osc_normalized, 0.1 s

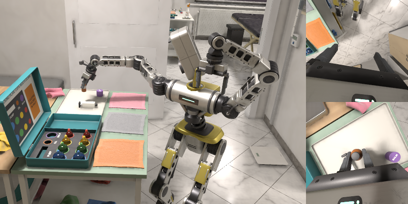R 125 -783 133, 14 -40 -91, -94 -34 0, 31. L 288 184 441, 0 0 -100, 0 100 0, 110. Base. Camera 1463 654 955, -76 -49 -43, -56 82 5

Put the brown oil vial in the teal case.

[0.118, 0.057, 0.000, -0.001, 0.001, 0.029, 0.49, 0.000, 0.000, 0.000, 0.000, 0.000, 0.000, -1.00, 0.000, 0.000, 0.000]
